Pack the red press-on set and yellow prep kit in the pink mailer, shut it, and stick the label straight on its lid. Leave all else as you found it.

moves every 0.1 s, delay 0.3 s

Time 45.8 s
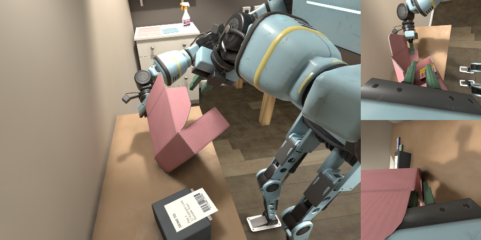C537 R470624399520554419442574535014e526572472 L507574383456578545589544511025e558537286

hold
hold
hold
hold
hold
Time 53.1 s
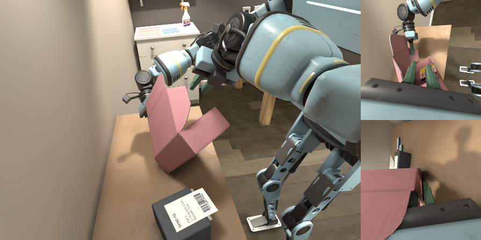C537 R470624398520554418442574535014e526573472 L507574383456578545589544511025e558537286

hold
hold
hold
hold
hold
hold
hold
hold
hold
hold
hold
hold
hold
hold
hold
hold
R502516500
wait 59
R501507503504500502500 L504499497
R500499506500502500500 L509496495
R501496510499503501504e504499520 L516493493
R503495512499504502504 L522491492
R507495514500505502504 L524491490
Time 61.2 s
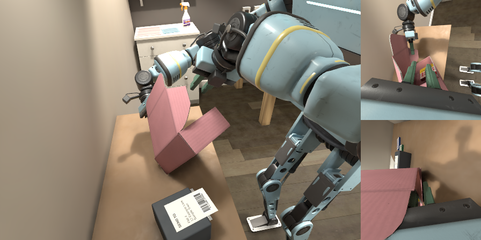C537 R470624398520553418444575534012e527574473 L508573382456578545589544511025e559537284

R509496516502507503504 L524492489500500499493
R509495518504508503504 L522496491502497498500
R510494519506509504500 L518501495503494496493
R511494519507510505500 L509507499504492495493
R512493519508510505500 L502512502505490495500
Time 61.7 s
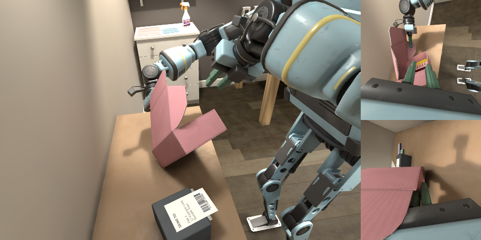C537 R473621406509554416446573541004e533572491 L520568377456578545589544512018e565535277

R512493517509510504500 L498514504505490494496
R511492515510511505500 L496514505505490494500
R512492513511511505504 L495514504505490494497
R512492512512511504500 L496515504505490495500
R510493509512510504500e501482509 L496514505505490495500
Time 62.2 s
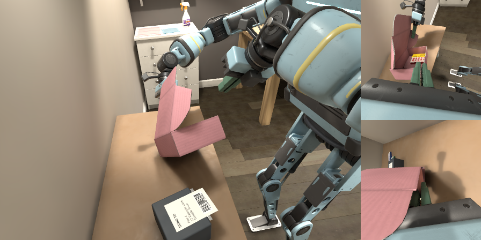C537 R479616415487566426450560563004e540562510 L523572377456578544589533530003e565539278

R509493507512510504500 L496514505505490494500
R507494505513510503500 L495514504505490494500
R506495502513509503500 L495515505505490495500
R505495498512508502500 L496514505505490495500e497510506
R504496497512506502500 L496514504505489495500
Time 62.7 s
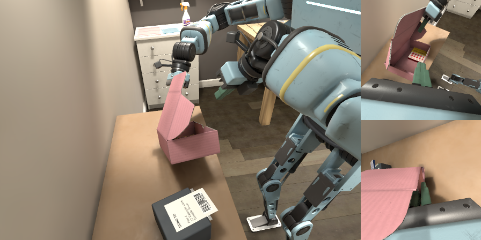C537 R484612421468579448461539583004e540554514 L521580379456578543584520550000e563546281

R503496494512504502500 L496514505505489494500
R502498491511503501500 L496514505505490494500
R502498489510502501500 L495514504505490495500
R502499488510501501500 L496514504505490495500
R502500488509500501500 L496514505505490495500
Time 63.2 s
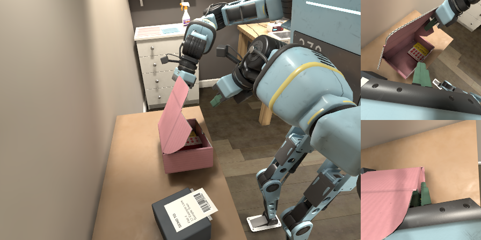C537 R487609419459587472471516594004e533554505 L518588382455579542574506567000e561553285

R501501490507500501500 L496514505505490495500
R501501492505500501500 L496514505505490494500
R501501493505500501500 L496513505505490494500
R501501495504500501500 L497511504504492496500
R500501497503500500500 L497508502503494497500
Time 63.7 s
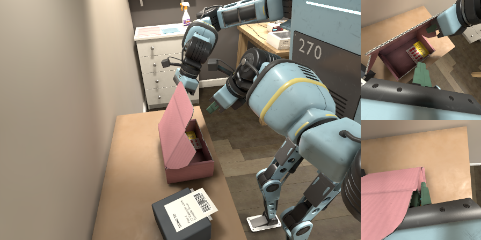C537 R487609413457590488472499596004e526554494 L516595385455580541560493580000e561560289

L498504501502497498500
L500501501501499500500
hold
hold
R500502500 L495508504500499500500
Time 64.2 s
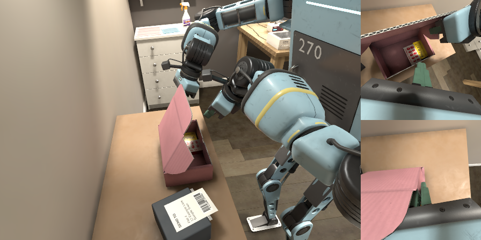C537 R487609411457590491472496596004e525555491 L514600386456580540549484586000e562564291

R500502501501500500500 L490517509
R500503501500500500500 L486525514500498500500e495510517
L482529516500497500500
R499501501500500500500 L481531517
L482531516500499500500
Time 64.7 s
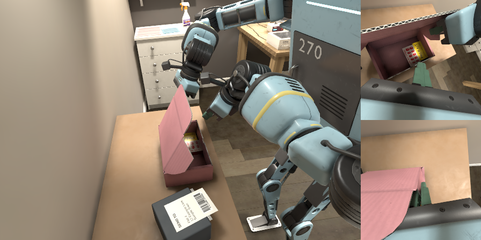C537 R488609411457590491472497596004e526555492 L512604389455580540548485586000e561567295

R500501501500500500500 L482529515500499500500
L482528514
L483529514
L484528514e496508522
L486524512e497506520
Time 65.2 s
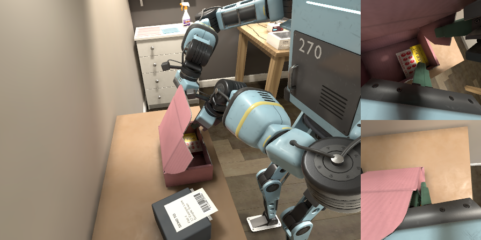C537 R488610412458590490472498596004e526555492 L502621398454580538546484588000e559574308

L488519509e498505516
R499500500500500501500 L492514506
L495511504
R500500500 L496508502
L497508503
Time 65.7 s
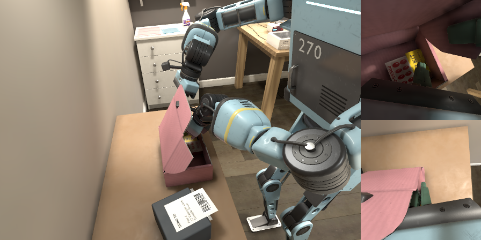C537 R488610412458590489472498596004e526555493 L494634404454580538546484588000e557578318

L497508503
L498507501
L499505496
L500505491
L501505486
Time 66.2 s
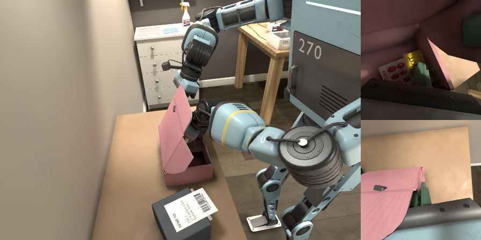C537 R487610412457590489472498596004e526555493 L492638406454580538546484588000e558579321

L502505484
L503505485
L503505485
R500499500501500500500 L503505487
L502505487
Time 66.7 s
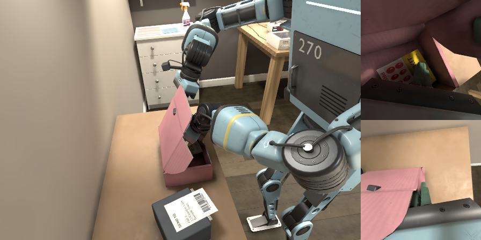C537 R487610412457590489472498596004e526555493 L492638401453579539546484587000e559579315

L502505492
hold
hold
L502497495
L505488493e499492490
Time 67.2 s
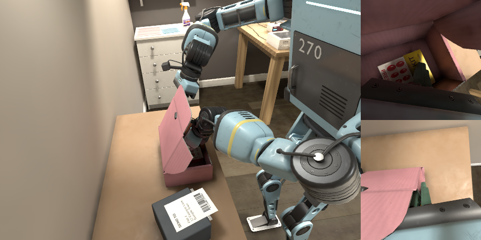C537 R488610412457590489472498596004e526555492 L493638397453579539546484587000e560579312

L509477492e499488485
L513472489e501488480
R499500500500502498500 L518467486e503488475
R497498499500503495500e497495496 L521464483e505486473
R496496498500504494500 L525462481498499501500e506484473
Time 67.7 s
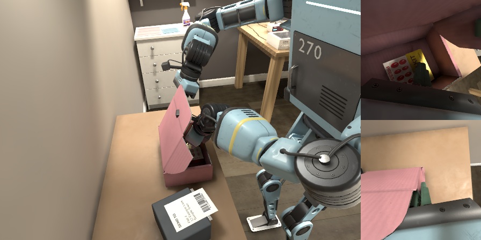C537 R487610412457590490472498596004e526555492 L496632394454580538546484588000e560576305

R495496498499505493500 L527464478495499502530
R496498498499505492500 L528469471492501502500
R495496499499505493500 L524472463489502502500
R496497498499505493500 L512474457488504501500
R495497498499504493500 L498475455488506500500e507466473
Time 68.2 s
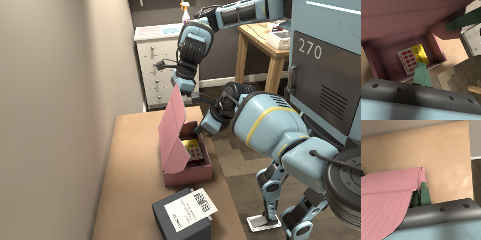C537 R486608411466594491478502598004e524553489 L509612383452581534545490589009e564567290

R495497498499503493500 L488474455488508498500
R495497498499503493500 L482473458489508497500
R495497498500502493500 L476470462491508497500
R495497499500501493500 L473471467492509496500
R496497499500501493500 L469478476493510494500
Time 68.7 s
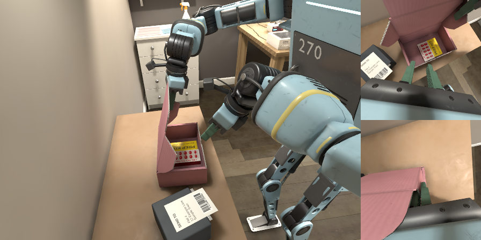C537 R483607410479597492486505599004e522552485 L510598360454586521554509583030e568550277

R496497499500500495500 L468487486494510493500
R497498500500500497500 L476500496496508494500
L487510501498505496500
L495510502
hold
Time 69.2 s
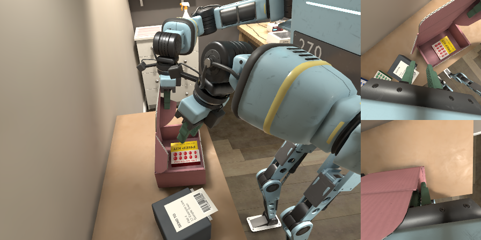C537 R480605410490599494489505599004e521551481 L495586346466593516569512571030e563541280

hold
hold
hold
hold
R500500500
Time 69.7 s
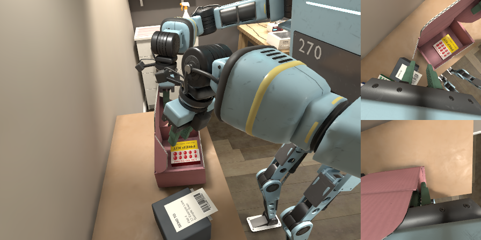C537 R480605410491599494489505599004e521551481 L493589347469594516571511569030e562542281

R500501500
hold
R500500500
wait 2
L491501499500503499500
L481502498500505499500
L477507499500506499500
L479513501499505498500
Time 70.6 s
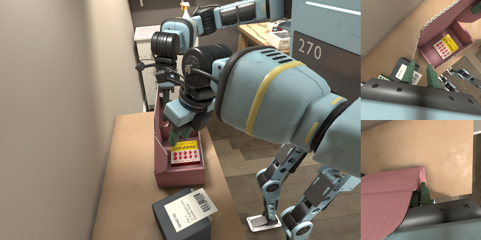C537 R480605410491599494489505599004e521552481 L492589347469594517572511569030e561542282

L484522503e491506515
L488528505500500500493e494510512
L492527506500498501500e497512509
L496523506501495501500
L501512505501489501493
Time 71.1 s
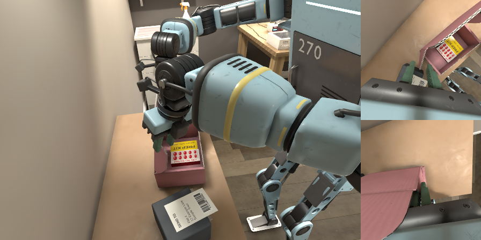C537 R480605410491599494489505599004e521551481 L482597347474595518577510563030e557545290

L505505504502483501500
L507501504502481501495
L507501504502481500500
L507501504502482500500
L507501505503482501500
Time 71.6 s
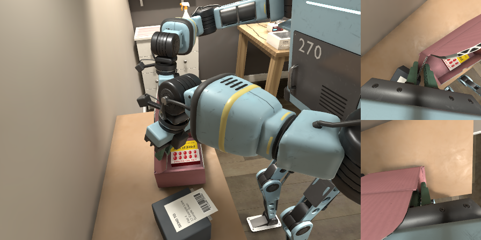C537 R480605410491599494489505599004e521551481 L482605350469594515563509577011e557550291

L507501505503481501500
R500500500499502500500 L507501505502481501500e498500503
L506501505502482501500
R500500499499502500500 L506501505502482501500
L506501506503481500500
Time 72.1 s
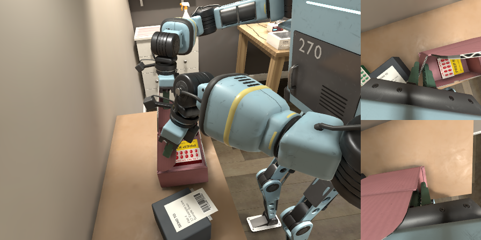C537 R480605410491599494489505599004e521551481 L485605353464593507532506594011e557551292

R500500499499502499500 L505501506503481500500
R499499500499503499500 L504501506502482500500
R500500499 L503501506502482501496
R500500499499502500500 L503500505502484501500
R500500499499502500500 L503500504502487501500
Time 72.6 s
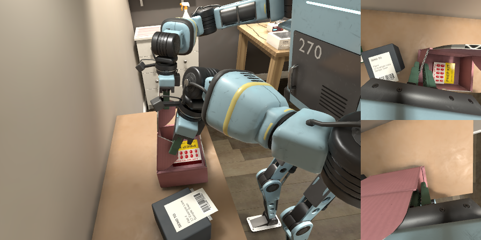C537 R480605410491599493491506599004e521552481 L488606355462592497498502600011e555553295

R502501500499502503500 L503501503501492503497
R505502500499500506500 L505503501500497506500
R507504502498500510500 L508505500498501509500e505503492
R509506502498500512500e506502516 L509506500497502512500e506504491
R511507503497500514500e507503517 L510508500497501514500e508509492
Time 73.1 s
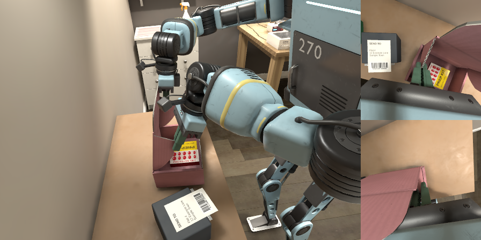C537 R481606409487599493494506600004e521552483 L490606358459591491475498597003e555556297

R511509503497501516500 L510509501497500516504e508512494
R511510502497501517500 L511511501497499517500
R511511502497500517500 L510512501497499517500
R510512502497500517500 L509512501497499517500
R510513502496501518500 L509513501497499517500
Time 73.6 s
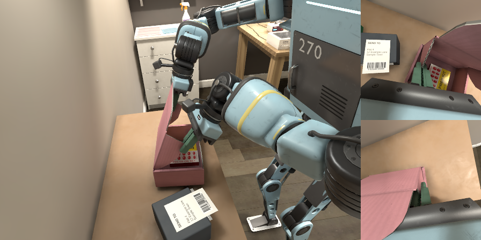C537 R486609410461592489492508599004e525555491 L495610358436576488478496597003e559561293

R509514502496501518500 L508513501497499518500e507518504
R507514502497500517500 L507514501497500518500
R505514501497500516500 L505513501497500517500
R505514501497501515500e508517499 L504512501498499515500
R504512501498501512500 L503510500498499513500
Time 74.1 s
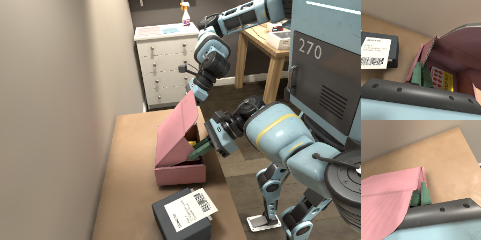C537 R492615411433572485489510599004e531565495 L500617359415550485479494598003e564572294

R502509501499501509500 L502508499498499510500
R500509502498500505500 L501506499499500506500
R498509503
R497506504498500497500 L497500499501499499500
R496503504499500493500 L496497499501499495500e496493497
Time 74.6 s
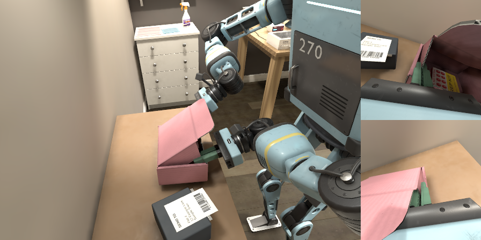C537 R495619410417554484486509599004e534572494 L503622359405528484481493598002e567579298

R495498503500500489500 L496492499502499491500e494487494
R495492502501500485500 L495488498502499487500
R494490501502501482500 L494487498502500484500
R493489500502501483500 L493487498503500484500
R493490499502500486500 L494489499502500486500
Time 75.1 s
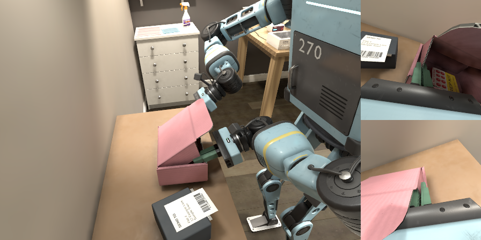C537 R493618411423562483487510599004e532567495 L502620359409537484480493598003e565575296

R494492499502500488500 L495491500502500489500
R496494499501501492500 L496493500501500492500
R498496499501501495526 L498496500501500495528e496492500
L499498500
R499499500
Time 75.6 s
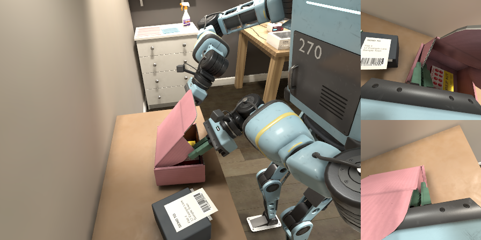C537 R490613411443581486489509599004e528560494 L499615359422561486479495598003e562567293

hold
hold
hold
hold
hold
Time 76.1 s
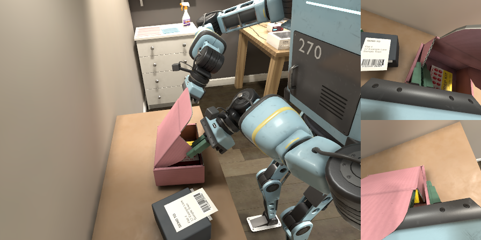C537 R490612411445583487490509599030e528559494 L498614359424563487479495598005e561566293

hold
hold
L509496502
L518490503
L523487504499501500500
L524486505498503500500e499495497
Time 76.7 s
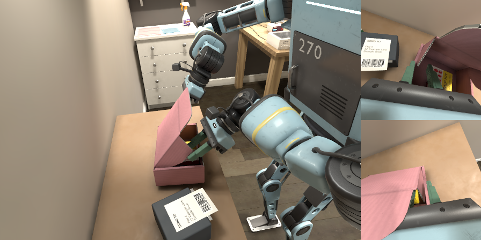C537 R490612411445583487490509599030e528559493 L499613359423563486478495598031e562566293

Re499497500 L519487504495508500500e499490495
L512487504493513501500e500486492
R500501499500500500500 L507488504492515501500e500484491
R500501498502500500500 L504488503491516501500e500483490
R500501497 L502488503491516501500e500482490
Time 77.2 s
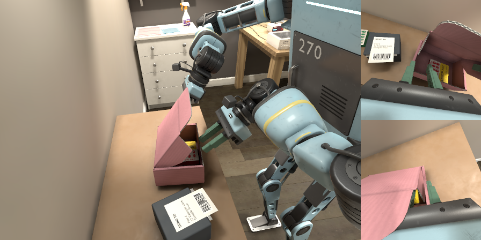C537 R490612411445583487490509599030e528558493 L510606361422562490487500599031e562562290

R500501497502500500500 L500487503492516501500e500482490
R500501497502500500500 L500488503492516501500e501481490
R500501497502500499500 L499488503492516502500e502481491
R499501497502500499500 L498487504492516502500e503480492
L499489504491515501495e503480492
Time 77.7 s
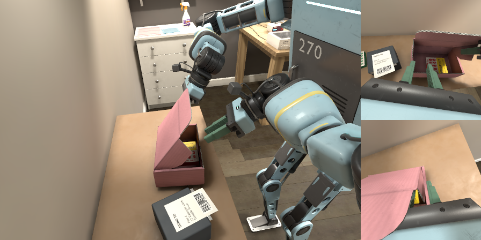C537 R490612409445583491490505599030e526559490 L512599363420560504517516597031e562553284

R500501499500499500500 L499489503491515501500e503479492
L499489503492516501500
R500501499500500500500 L499489503492516501500
R500500499 L499488502492516501500
L499488502492516501500
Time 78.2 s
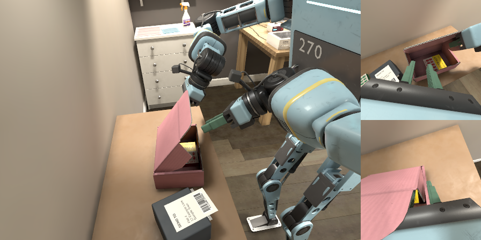C537 R490612408445583493490502599030e525558488 L511593365422559518544532584031e564541280

L498489502492516502500
L498488502492516502500e504475496
L498488502492516501500
L497489502492515501500
L496489501491516501500
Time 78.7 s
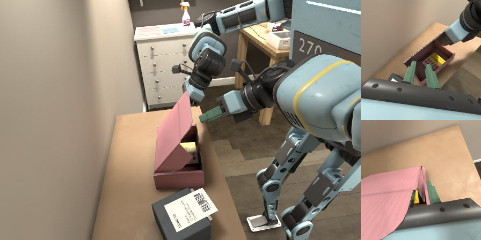C537 R490613408445583493490501600030e525559488 L510587366428561532565545561026e566529276

L496491502491516501500
L495492503492516502500
L494496503492516502500
L493499504492515501500e497471514
L492502505493513501500
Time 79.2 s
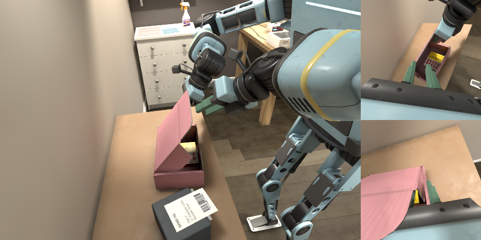C537 R490613408445583493490501599030e525559488 L508581367437566542578554531026e568515277

L493504505494511501500
L497505503497507500500
hold
hold
L500499500
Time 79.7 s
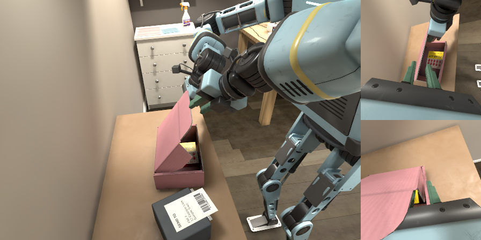C537 R490612408445583493490501599030e525559488 L505581370447570548581559503026e566505284

L499500501
L494506507
L489512512500499499500
L485518515
R500501500499500500534 L484520515
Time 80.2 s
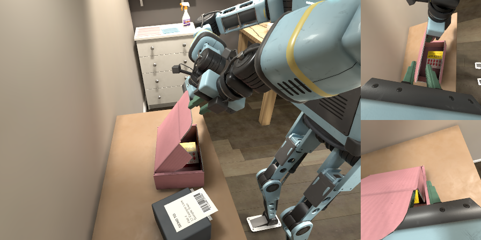C537 R490612408445583493490501600030e525559488 L504582370448570548581559503026e565506285

L487518512
L491512508
R499500500 L495506504
hold
L500501500
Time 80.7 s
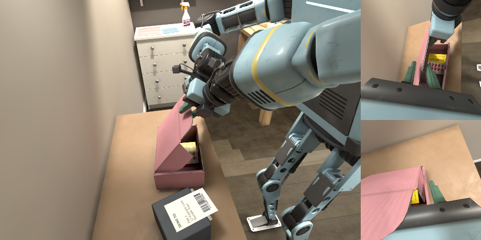C537 R490613408445583493490502599057e525559488 L497591377448571548582558503026e557514292

L500501500500500500475
hold
hold
hold
hold
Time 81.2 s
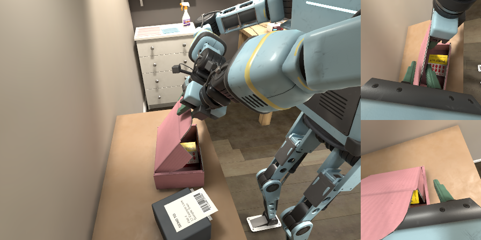C537 R490612408445583493490502599064e525559488 L496592378448571548582558504013e556514293

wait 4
R500500503
R500500506
R500500508 L499500500
R500500509
R500500510
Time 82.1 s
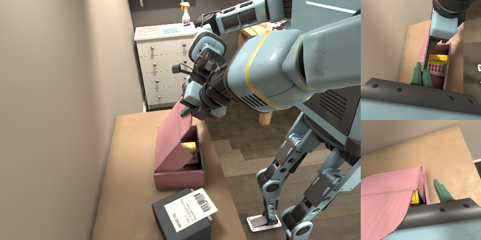C537 R490612409445583493490502599064e525559489 L496592379448571548582558503002e556514293

R499500511
R499500512
R498500512 L498501491499498500500
R498500511
hold
